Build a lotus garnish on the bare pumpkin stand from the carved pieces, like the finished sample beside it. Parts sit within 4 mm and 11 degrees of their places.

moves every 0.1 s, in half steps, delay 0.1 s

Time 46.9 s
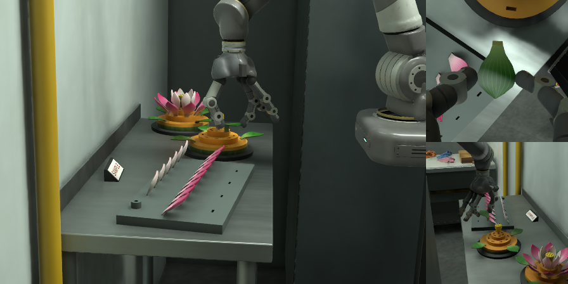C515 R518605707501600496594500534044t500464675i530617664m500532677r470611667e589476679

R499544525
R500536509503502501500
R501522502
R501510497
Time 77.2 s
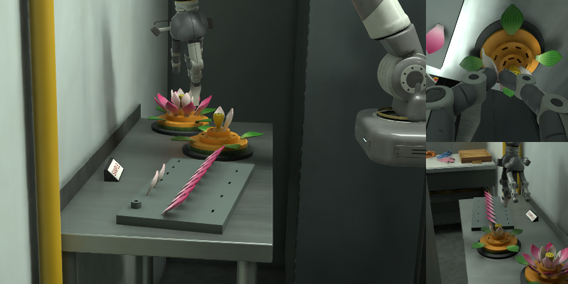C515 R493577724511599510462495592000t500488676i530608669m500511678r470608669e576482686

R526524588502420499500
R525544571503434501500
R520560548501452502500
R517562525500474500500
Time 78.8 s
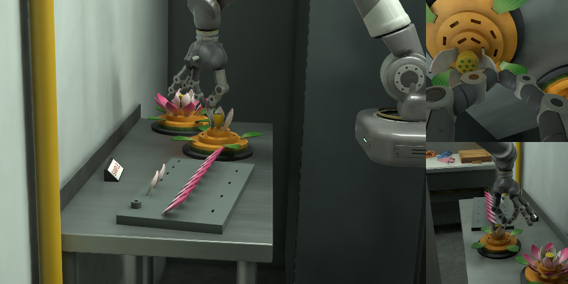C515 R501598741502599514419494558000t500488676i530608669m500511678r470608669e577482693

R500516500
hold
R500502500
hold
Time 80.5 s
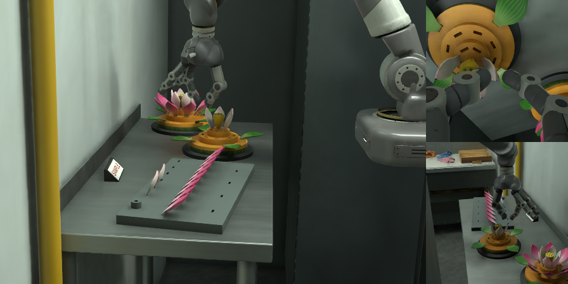C515 R496593729499599514408494538013t500481676i530622659m500517679r470620661e580481690

R482494411496418500500r500505496
R482498415496410500500i500502498
R483500419496408500500
R483500419496406497500r500503497
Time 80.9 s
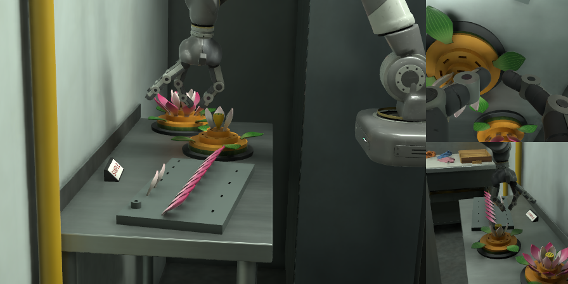C515 R493593712492599509402494479013t500480676i530624657m500516678r470622659e584478689

R481502418496406497500i500501500
R481504418496406497500
R481504418496406497500r500504497
R481504418496406497500
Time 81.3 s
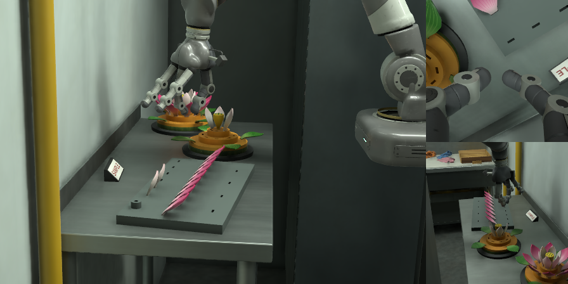C515 R488593691491600499449495414013t500480676i530625657m500516678r470624658e583479689

R481506418498406496500r500502498
R481506418498406496500
R483506417498406496500
R481508418499406498500
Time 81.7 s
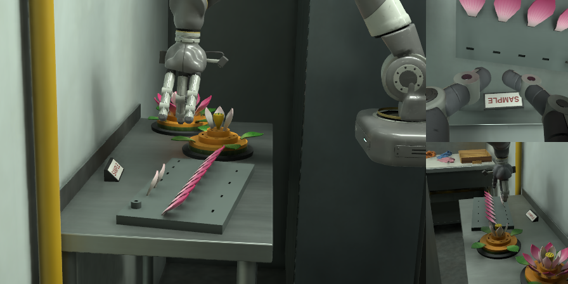C515 R485595675496600495510495401013t500480676i530625657m500516678r470625656e576483690

R480508416501408497500
R480510416501408497500
R481512418501406497500
R481512418502410499500
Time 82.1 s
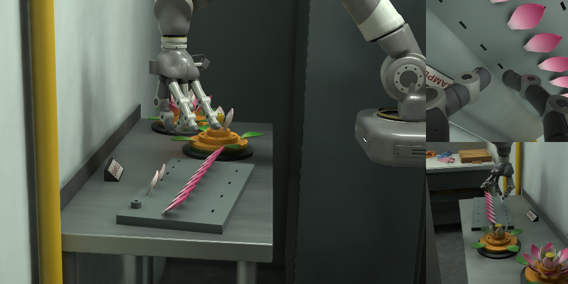C515 R480597656503600495573495432013t500480676i530625657m500516678r470625657e565490688

R483514419503422501500
R484518420503438501500
R486522433502462499500
R491526451500482500500
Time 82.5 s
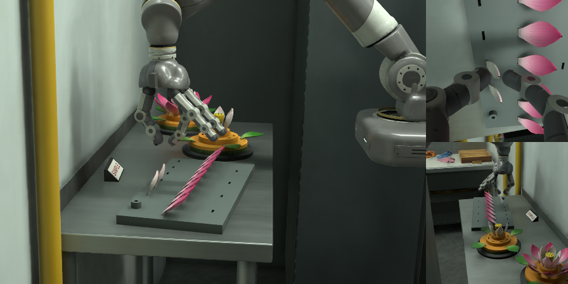C515 R477602638505600499597495474013t500480676i530625657m500516678r470625657e556497682

R495524473498492501500
R501520493
R501512502
hold
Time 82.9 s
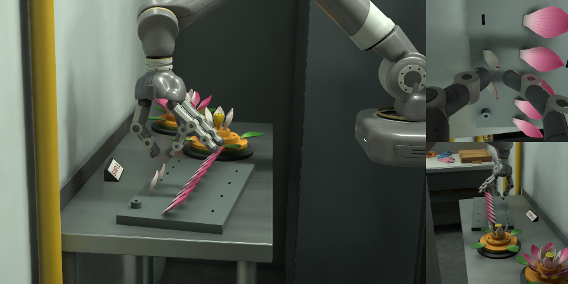C515 R476605636505600499597495477013t500480676i530625657m500516678r470625657e554499681

R500500500
hold
R500502500
R500512500
R500522500
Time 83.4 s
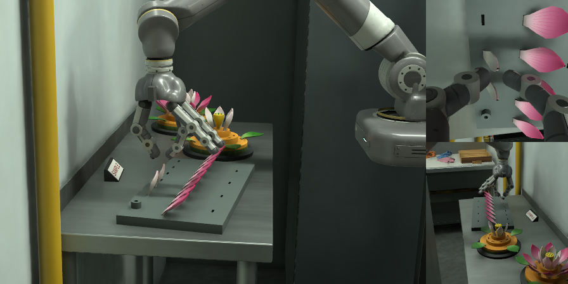C515 R476606636505600498597495477013t500480676i530625657m500516678r470625657e553500681

R500528500
R503530501t500503500m500497500
R503524501t500504500m500496500
R502514499t500504500m500496500
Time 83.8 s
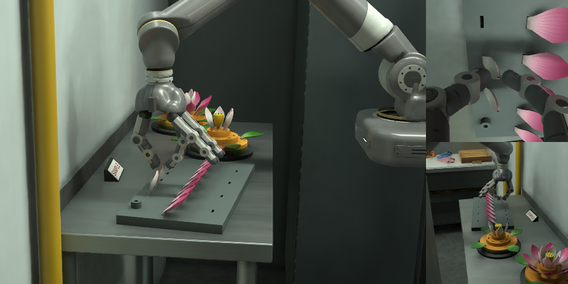C515 R477612636505600499597495476009t500482676i530625657m500514678r470625657e552502681

R500506500t500504500m500496500
Rt500504500m500496500
Rt500504500m500496500
Rt500500499m500499500
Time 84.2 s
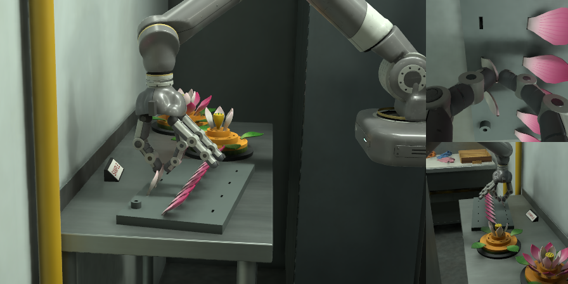C515 R477613636505600498597495477002t500486676i530625657m500511678r470625657e551502681

Rt500502499i500498502m500495498r500496504
R500498500i500495505r500493506
R500486500t500504499i500493506m500495498r500493506
R501472502i500494505r500494505
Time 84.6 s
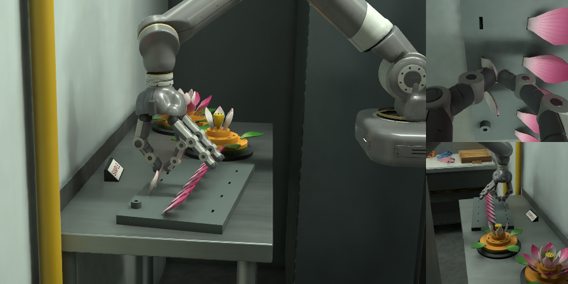C515 R477612636505600498597495476001t500486675i530620661m500510678r470619662e552502681

R504458516500502500500i500495504r500494504
R509452536500510500500t500503499i500496503
R516456566500532500500i500497502r500496503
R521464590502556499500i500497502r500495503
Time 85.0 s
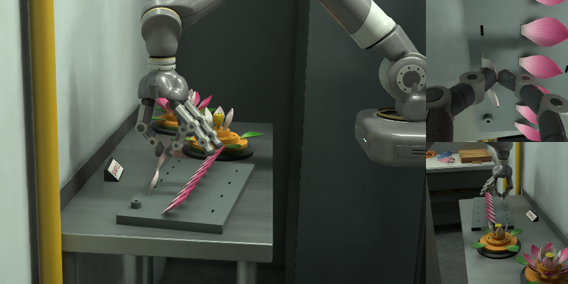C515 R479603644504600498594495465001t500486676i530615665m500510678r470613666e558495685

R523470598499574498500i500497502r500495503
R523474598499584498500i500496502
R523478598500586500500
R523480598502586499500i500496502
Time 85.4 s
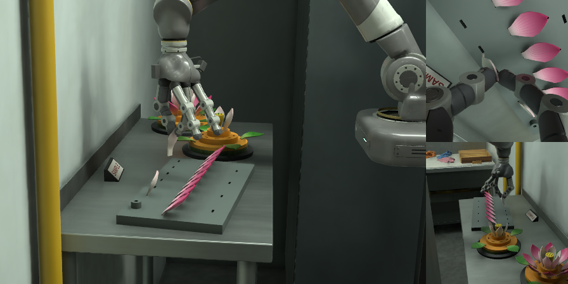C515 R484597666502600495556495418001t500486676i530610668m500510678r470608669e570487690

R524482600501584497500
R523484598499584498500
R524484600500586500500
R525484597502586499500
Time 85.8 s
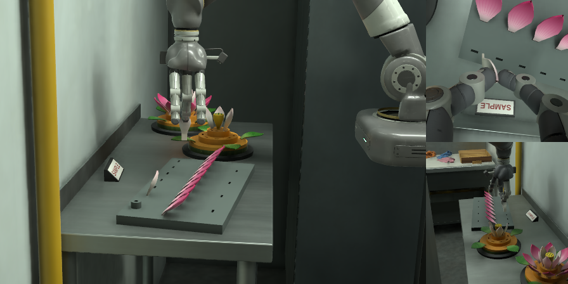C515 R489593688499600495493495400001t500486676i530608669m500510678r470608669e579481693

R525486597502584499500
R523490598500584500500
R526492599500584500500
R525492597500582500500
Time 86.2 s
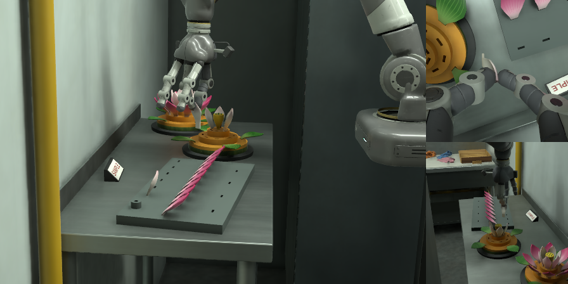C515 R495590712496600496428494431001t500486676i530608669m500510678r470608669e584479695

R524496591502568499500
R522502583502550499500
R516514563500530500500
R515526544500512500500
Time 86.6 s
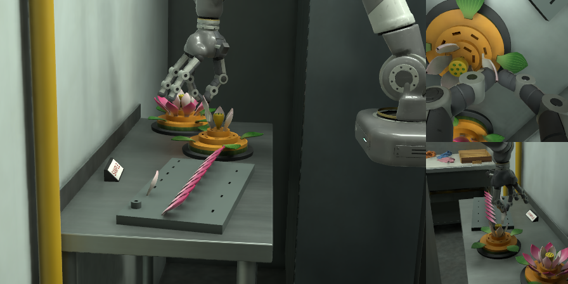C515 R499592729495600498409494459001t500486676i530608669m500510678r470608669e585479697

R511528521
R505522506500500500500
R501510502
hold
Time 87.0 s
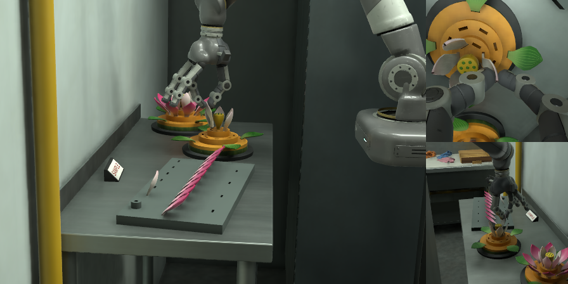C515 R500596731495600498409494459001t500486676i530608669m500510678r470608669e584480699

R500500500
hold
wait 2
R500504500
R498508501502498499500
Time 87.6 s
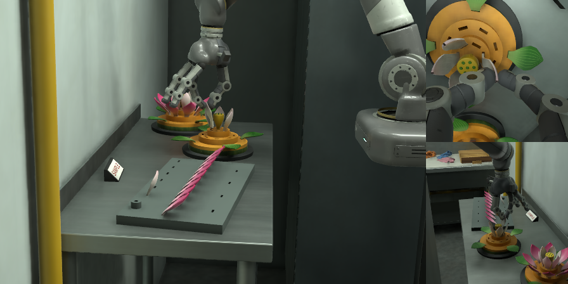C515 R500596731495600498409494459001t500486676i530608669m500510678r470608669e584480699

R498510501
R499510498
R502512499
R500514500
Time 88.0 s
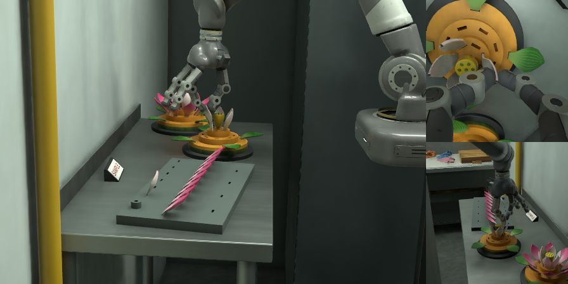C515 R500599731495600499409495458001t500486676i530608669m500510678r470608669e583480699

R500510500
hold
hold
hold
